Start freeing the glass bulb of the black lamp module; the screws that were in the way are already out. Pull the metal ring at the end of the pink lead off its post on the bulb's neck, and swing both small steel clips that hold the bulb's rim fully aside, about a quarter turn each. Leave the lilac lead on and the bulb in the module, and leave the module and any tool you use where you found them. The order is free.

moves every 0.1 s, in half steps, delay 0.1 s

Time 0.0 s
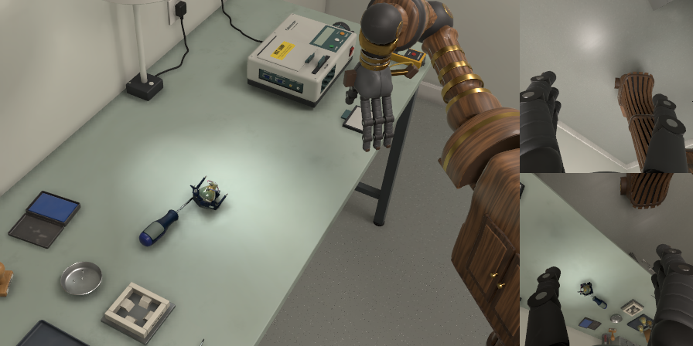C545 R558724517500600500529500404126t500425645i523574647m500574647r477574647e601704581 L575753323500600500471500596126t500576645i523426647m500426647r477426647e651655323

hold
Ri500503499r500503499
Ri500511495r500511495
Ri500517491r500517491
Ri500519489r500519489
Ri500514491r500514491
Ri500512491r500512491
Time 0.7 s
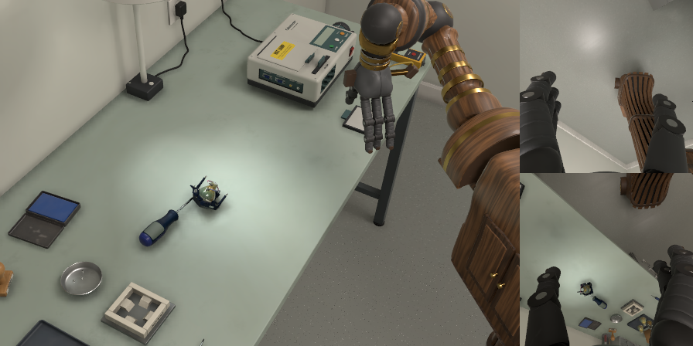C545 R558724517500600500529500404126t500425645i523591638m500574647r477591638e601704581 L575753323500600500471500596126t500576645i523426647m500426647r477426647e651655323

Ri500509493r500509493
hold
Rt500501500i500504497m500499500r500504497
R500498500t500509500m500491500
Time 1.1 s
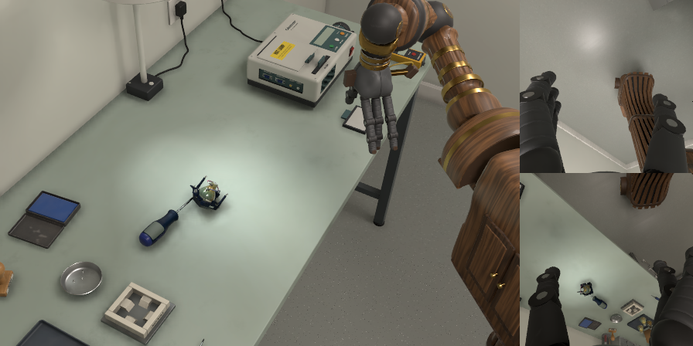C545 R558724517500600500529500404126t500424645i523601630m500574647r477601630e601704581 L575753323500600500471500596126t500576645i523426647m500426647r477426647e651655323

R500494500t500512500m500488500
Rt500511500m500489500
Rt500509499m500490499
Rt500508499m500489499
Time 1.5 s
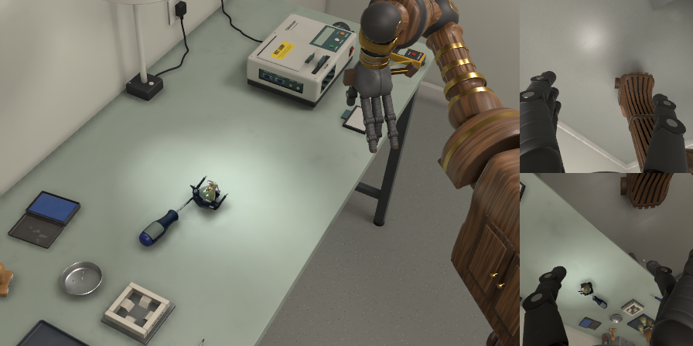C545 R558723517500600500529500404108t500436645i523603629m500561647r477603629e604700580 L575753323500600500471500596126t500576645i523426647m500426647r477426647e651655323

Rt500507500m500489500
Rt500506500m500488500
R502494500t500507500m500487500e502494500 L502494500
R502484500t500508500m500488500e502482500 L502484500e500484500
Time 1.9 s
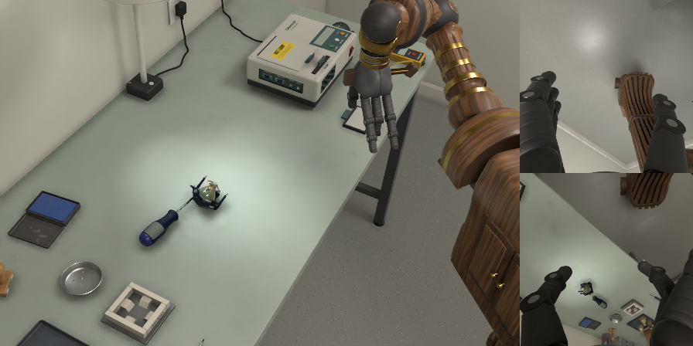C545 R558723517500600500529500404087t500443645i523603629m500548647r477603629e604700580 L575753323500600500471500596126t500576645i523426647m500426647r477426647e651655323

R500470500t500509500m500488500e500470500 L500470500e500470500
R500458500t500509500m500488500e510448499 L500458500e500460502
R500448500t500509500m500488500e529420492 L500448500e503456504
R502452500t500509500m500488500e520434495 L502452500e503458504
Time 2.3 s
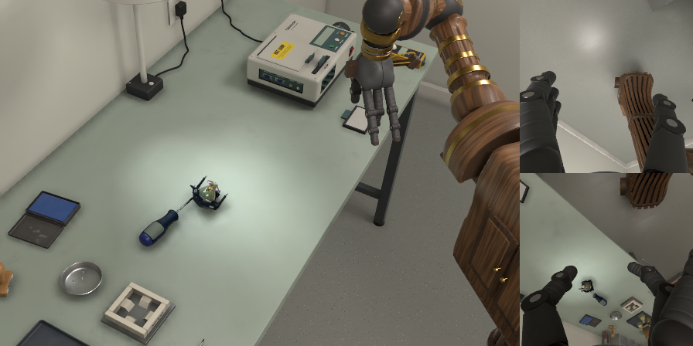C545 R558716517500600500529500404065t500452645i523603629m500534647r477603629e608687579 L575745323500600500471500596126t500576645i523426647m500426647r477426647e652647324

R502458498t500509500m500488500e502458500 L502460500e500460500
R500460498t500510500m500488500e500458500 L500460502e500460500
R498460500t500511500m500495500e500460500 L498460502e500460500
R500460502t500512500m500495500e500460500 L500460500e500460500
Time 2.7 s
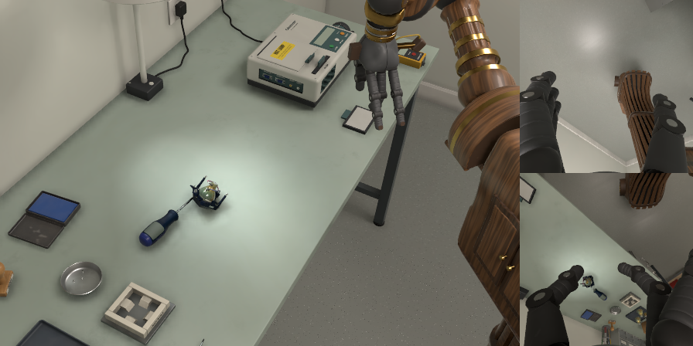C545 R558706517500600500529500404041t500461645i523603629m500520647r477603629e608678579 L575735323500600500471500596126t500576645i523426647m500426647r477426647e652638324

R500462500t500512500e496466501 L502462500e500462498
R502460500t500513500e500460500 L502460500e500460500
R502460500t500508499m500497499e500460500 L500460500e500462500
R500466500t500513496i500497503m500480492r500497503e486478504 L500466500e497464496
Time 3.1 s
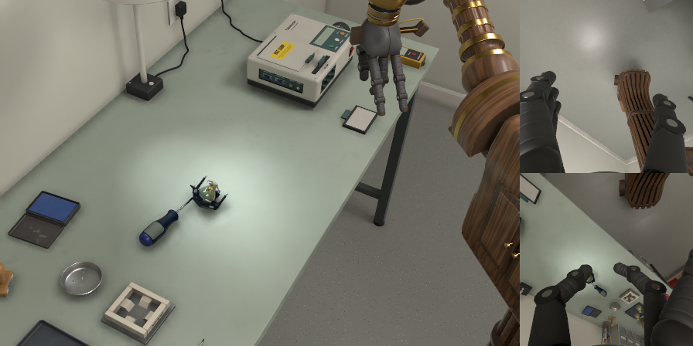C545 R558697517500600500529500404025t500474645i523603629m500517647r477603629e608669579 L575726323500600500471500596126t500576645i523426647m500426647r477426647e652629324

R500478500t500505500i500500499m500499500r500500499e465512509 L500478500e495470493
Rt500509497i500498501m500490496r500498501
Rt500500501i500500499m500510503r500500499
Rm500508502
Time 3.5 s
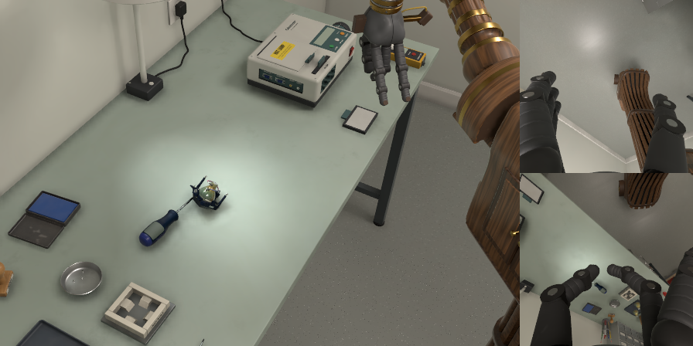C545 R558694517500600500529500404008t500483644i523599633m500508644r477599633e603671580 L575723324500600500472500596126t500576645i523426647m500426647r477426647e651625323

Ri500502498r500502498
Rt500499501
hold
R494500503i500503498r500503498
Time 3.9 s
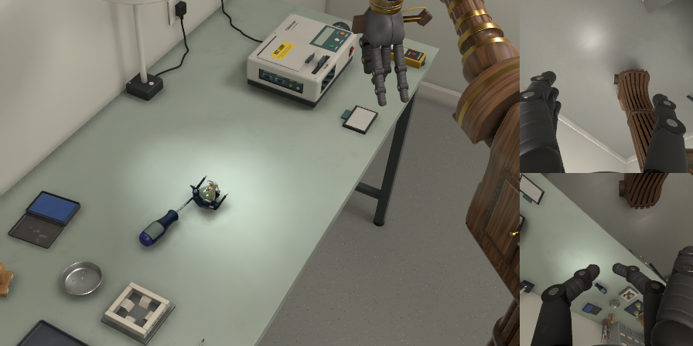C545 R558693517500600500529500404018t500481645i523596634m500517646r477596634e604670580 L575723323500600500471500596126t500576645i523426647m500426647r477426647e651625323

R486498502498498502500
R478496503497496506500i500504497r500504497
R469496506495496509500i500505496r500505496
R457496508493496509500
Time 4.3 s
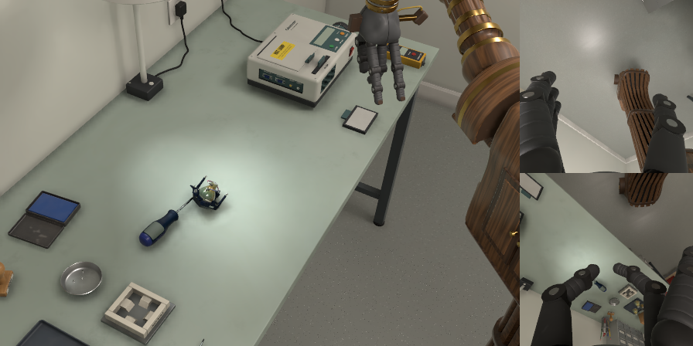C545 R554693517497600498530499405018t500481645i523600632m500517646r477600632e601673581 L575723323500600500471500596126t500576645i523426647m500426647r477426647e651625323

R447496511491494511500
R437496515492494513500
R428498516492494513500
R424500519492494515500
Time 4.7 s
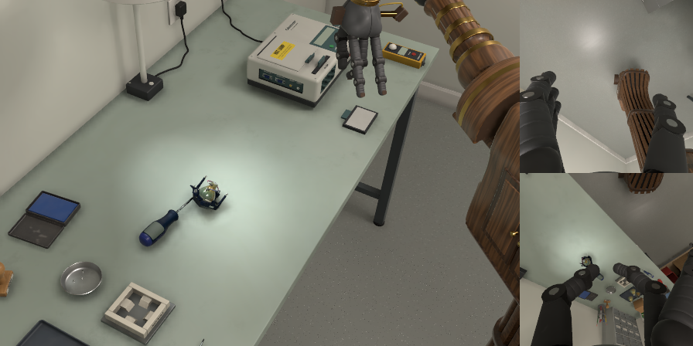C545 R541692520489599491535496406018t500481645i523602629m500517646r477602629e596679580 L575723323500600500471500596126t500576645i523426647m500426647r477426647e651625323

R420504521492494515500e453562492
R411510527492494515500e450564489
R405520531494496515500e453560484
R404528534494498513500e453562480
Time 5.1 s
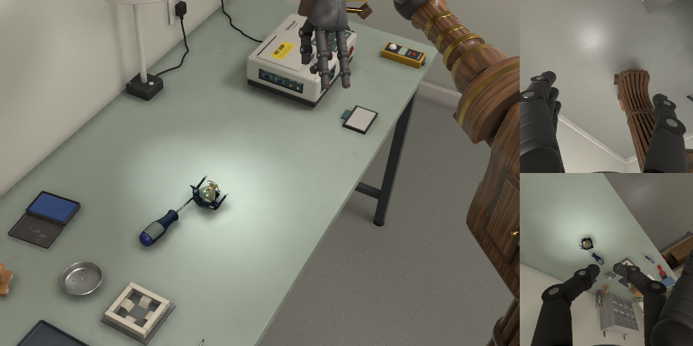C545 R522694525479596484539494408018t500481645i523603629m500517646r477603629e585692578 L575723323500600500471500596126t500576645i523426647m500426647r477426647e651625323

R406536533495498511500e452564476
R408546533497498510500e454564472
R410558533499498508500e455564468
R415570530e456562462
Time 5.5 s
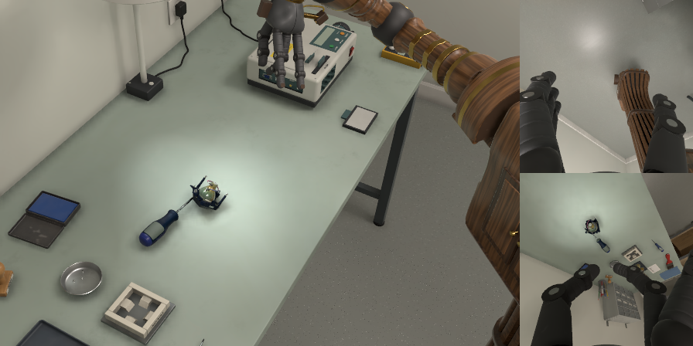C545 R501703533472594480542493409018t500481645i523603629m500517646r477603629e574707572 L575723323500600500471500596126t500576645i523426647m500426647r477426647e651625323

R421580527502498500500e458562459
R426592522506498497500
R435600515507498495500
R447604509507496493500
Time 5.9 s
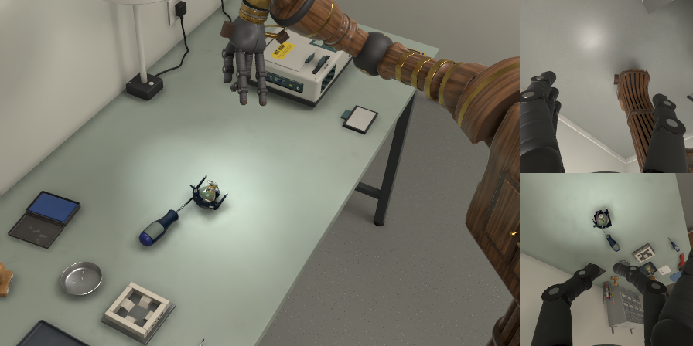C545 R484722539474595481543494410018t500481645i523603629m500517646r477603629e565721561 L575723323500600500471500596126t500576645i523426647m500426647r477426647e651625323

R458606504507494491500
R467606496508492487500
R475604491508492487500
R482600486508492487500
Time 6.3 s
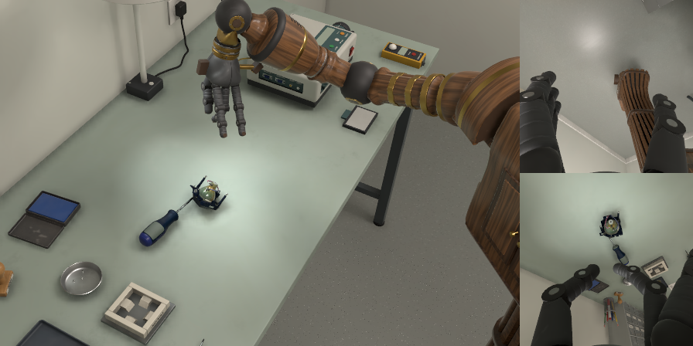C545 R476746539484597484548494412018t500481645i523603629m500517646r477603629e559732550 L575723323500600500471500596126t500576645i523426647m500426647r477426647e651625323

R492594483508490487500
R498584482508490487500
R501574482506490487500
R503564479506490487500
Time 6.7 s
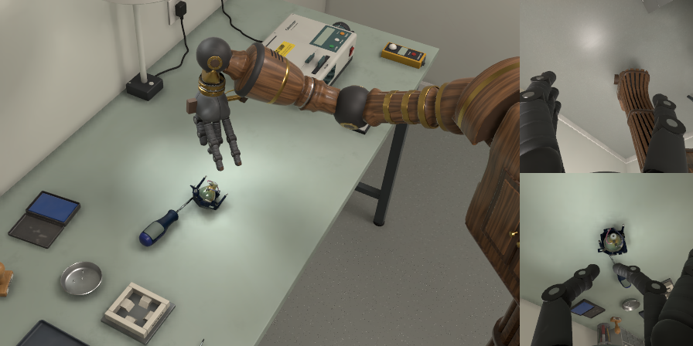C545 R474767536496599489553493416018t500481645i523603629m500517646r477603629e557740540 L575723324500600500472500596126t500576645i523426647m500426647r477426647e651625323

R503552479505492489500
R504540483503494492500
R505530489503496495500
R505518493502496498500
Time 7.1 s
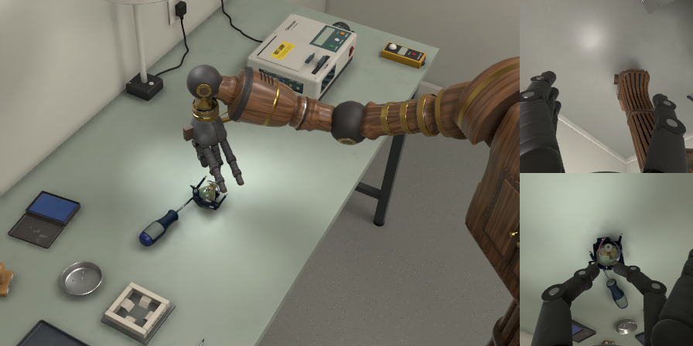C545 R475778532504600492558491419018t500481645i523603629m500517646r477603629e555743534 L575723323500600500471500596126t500576645i523426647m500426647r477426647e652625323

R504506499502498498500
hold
hold
R500506500
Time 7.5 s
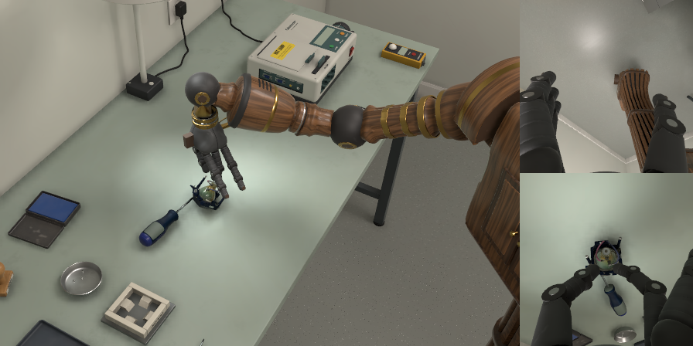C545 R475779531505600493558491419018t500481645i523603629m500517646r477603629e555744533 L575723323500600500471500596126t500576645i523426647m500426647r477426647e652625323

R502514500
R504524499
R504530499
R504530499
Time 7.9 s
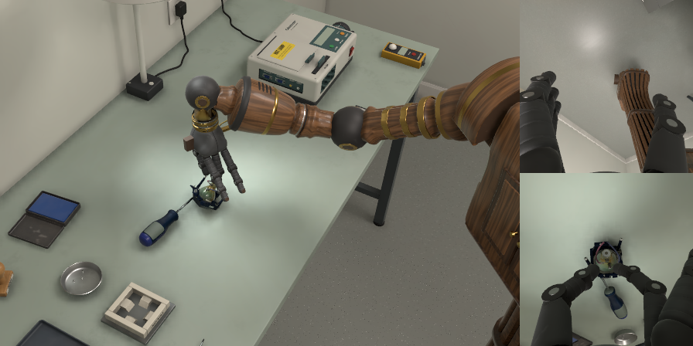C545 R476783531505600493558491419018t500481645i523603629m500517646r477603629e556745533 L575723323500600500471500596126t500576645i523426647m500426647r477426647e651625323

R502524500 L500500500
R502516500
R502508500
R500504500
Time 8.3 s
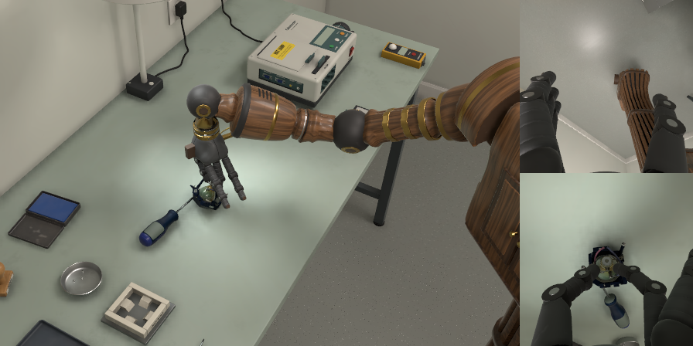C545 R476788531505600493558491419017t500482645i523603629m500517646r477603629e557746533 L575723323500600500472500596126t500576645i523426647m500426647r477426647e651625323

R502502500 L504498501
Rt500499501 L502498502
Rt500499501 L496500501
Rt500499501 L492500499
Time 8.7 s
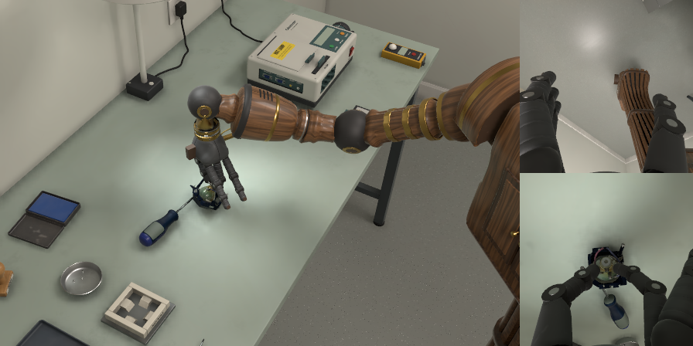C545 R476788531505600493558492419018t500482645i523603629m500517646r477603629e557746533 L576723323500600500471500596126t500576645i523426647m500426647r477426647e652625323

R500504500
hold
Rt500498501
R502504500t500501501m500498501
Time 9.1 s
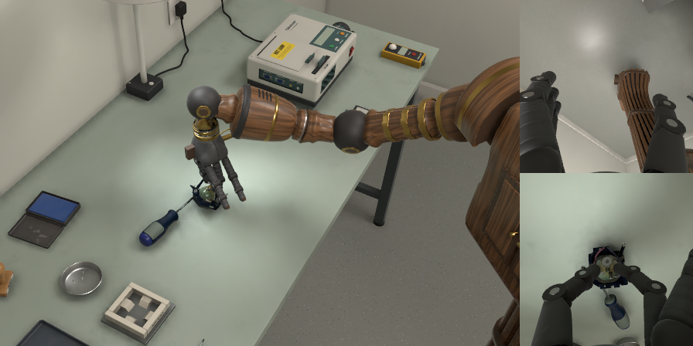C545 R476788531505600493558492419017t500482645i523603629m500517646r477603629e557746533 L575723323500600500472500596126t500576645i523426647m500426647r477426647e651625324

R499506496t500504500m500496500
R499504496t500505500
Rt500499500m500495500 L500500500
Rt500501500m500498500
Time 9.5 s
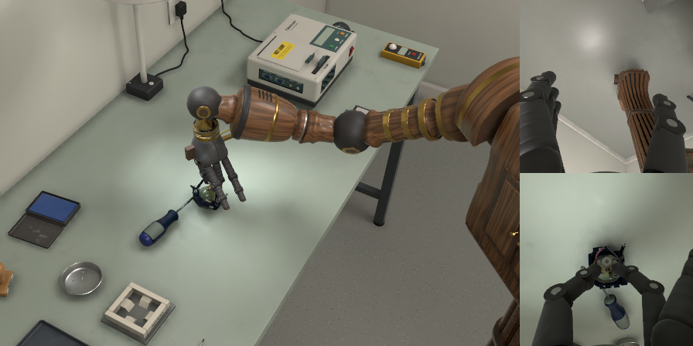C545 R476788531505600494558492419013t500485645i523603629m500515647r477603629e557747533 L575723323500600500472500596126t500576645i523426647m500426647r477426647e651625323

Rt500505498i500498501m500491497r500498501
R502504500t500511496i500495504m500483493r500495504
Rt500516494i500494505m500477489r500494505
Ri500494505r500494505
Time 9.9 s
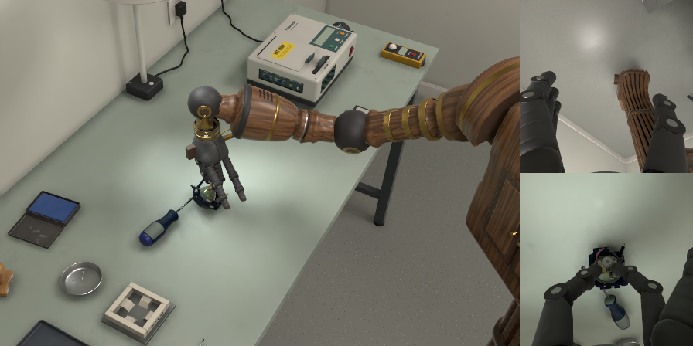C545 R476788531505600493558492419011t500485644i523600631m500514647r477600631e557747533 L575723323500600500472500596126t500576645i523426647m500426647r477426647e651625323

R500502498t500514494i500494505r500494505
Ri500493505r500493505
Ri500493504r500493504
Ri500493504r500493504
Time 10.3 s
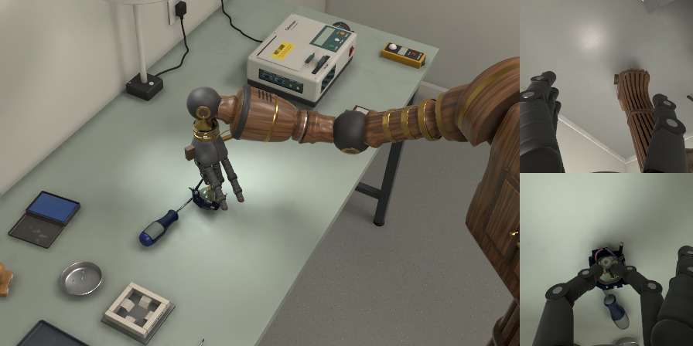C545 R476788530505600493558491419008t500487644i523592637m500512646r477592637e557747532 L575723323500600500471500596126t500576645i523426647m500426647r477426647e652625323

R503502504i500493504r500493504 L498500502
Ri500493504r500493504
Rt500515493i500493504m500477488r500493504
Rt500522488i500494503m500466479r500494503
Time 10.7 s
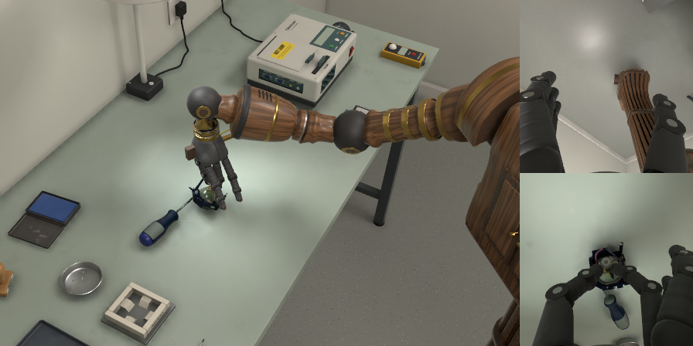C545 R476788531505600493558491419008t500487644i523584642m500513646r477584642e557746533 L575723323500600500472500596126t500576645i523426647m500426647r477426647e651625323

Rt500524487i500495502m500464477r500495502
R502502502m500464477 L502498502
Rt500524487
R500504502
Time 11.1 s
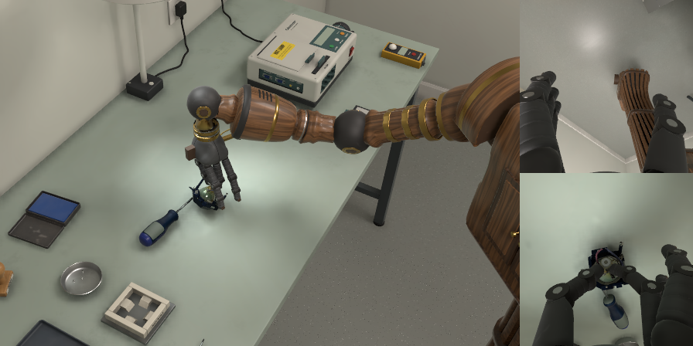C545 R476788530505600493558491419006t500488644i523578645m500511645r477578645e557746532 L576723323500600500471500596126t500576645i523426647m500426647r477426647e652625323

hold
Rt500525486m500463476
Rt500534478m500453461 L500498502
Rt500535476m500451458
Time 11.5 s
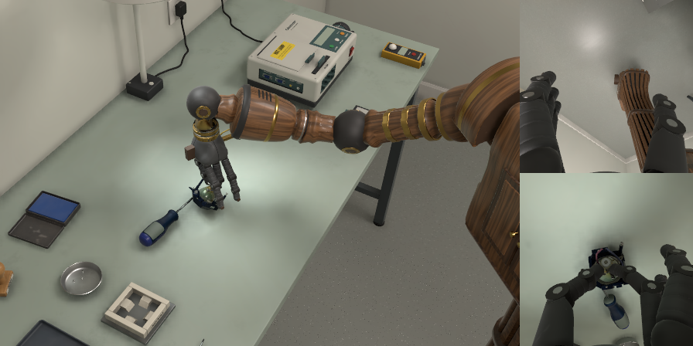C545 R476788531505600493558491419006t500488644i523578645m500511645r477578645e557746533 L575723323500600500472500596126t500576645i523426647m500426647r477426647e651625324

R500504502
hold
R500504502 L504498499
L502498502
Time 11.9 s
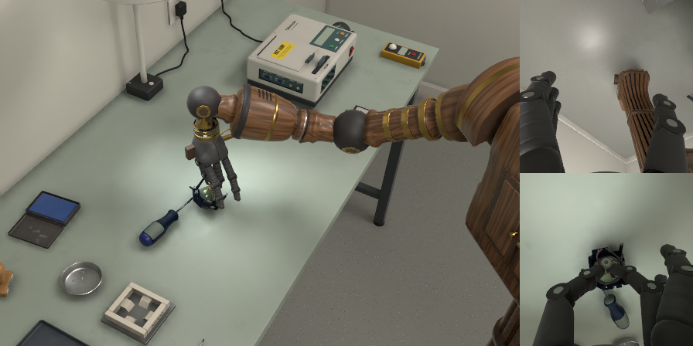C545 R476788531506600492558490419005t500489643i523578645m500512645r477578645e557746533 L575723323500600500472500596126t500576645i523426647m500426647r477426647e651625323

R500500500500500500500 L500500500
hold
R498502502
hold
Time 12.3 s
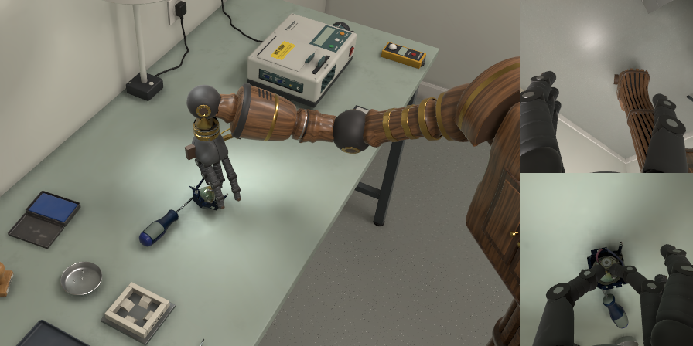C545 R476788530506599492558490419005t500489643i523578645m500512645r477578645e557746533 L575723323500600500471500596126t500576645i523426647m500426647r477426647e651625323

hold
hold
R500500502500500500500
hold
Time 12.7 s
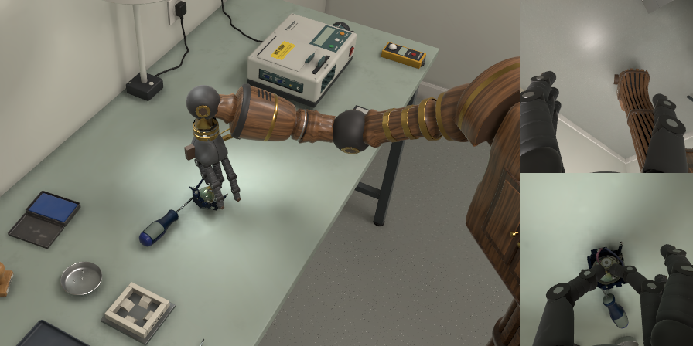C545 R476788530506599491558489419005t500489643i523578645m500512645r477578645e557746533 L575723323500600500471500596126t500576645i523426647m500426647r477426647e651625323

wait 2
Rt500532478m500451459
Rt500524486i500507497m500461473r500507497
Rt500506497i500517491m500485493r500517491
Rt500494502i500519488m500503501r500519488
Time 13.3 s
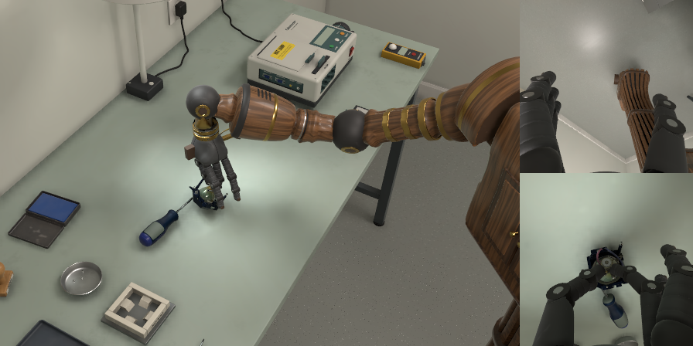C545 R476788530506599491558489419005t500489643i523581643m500512645r477581643e557746533 L575723323500600500471500596126t500576645i523426647m500426647r477426647e651625323

Rt500493502i500518487m500504501r500518487
Rt500494502m500505501
Rt500495502m500504501
hold
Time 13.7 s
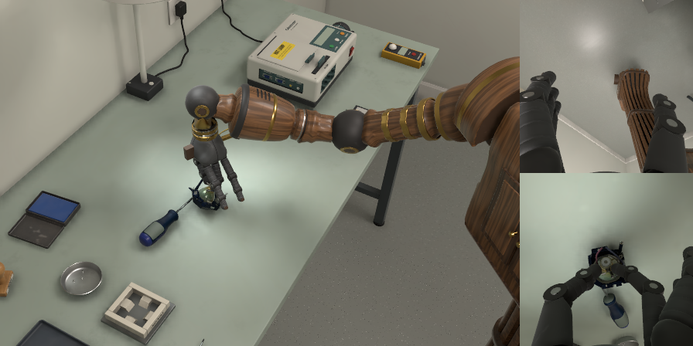C545 R476788530506599492558490419015t500483645i523601630m500515646r477601630e557746533 L575723323500600500471500596126t500576645i523426647m500426647r477426647e652625323

R500498502502500502500
R498490502
R498480502498502502500t500498500m500503501
R500472502495502507500t500500499m500501500
